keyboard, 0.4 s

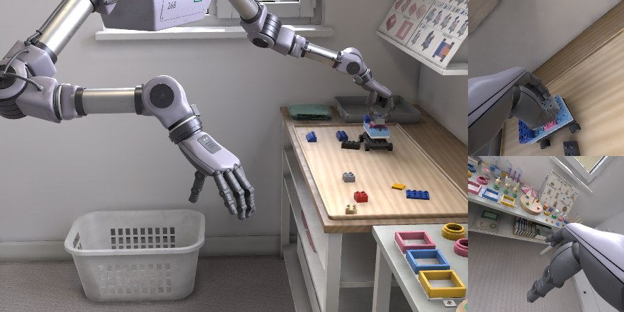R -30 477 1074, 0 100 0, 89 0 -46, 96, tips 15 -12 123, 26 105 124, 5 106 125, -16 106 122, -40 102 103. L 492 605 2067, 0 100 0, -100 0 -2, 25, tips 15 -27 124, 22 -67 125, 5 -67 125, -12 -43 55, -28 -40 51. Base. Camera 732, 0 34 94, 100 1 0

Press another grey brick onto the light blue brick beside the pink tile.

L> w2 x15
